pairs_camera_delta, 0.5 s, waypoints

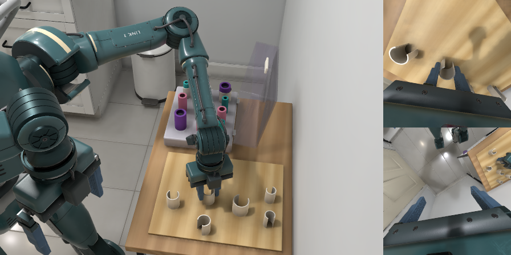R -184 136 701, 0 70 72, 52 -61 59, 110. L 44 175 1224, 0 69 72, 95 -22 21, 33. Base. Camera 1040, 0 -70 -72

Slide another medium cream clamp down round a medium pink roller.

R: position x=+0 y=+0 z=+0 | L: position x=-5 y=-71 z=-37 rotation rx=+0.4 ry=-9.6 rz=-8.7 grip=-10 | base forward=+0 left=+0 turn_left=+0.0
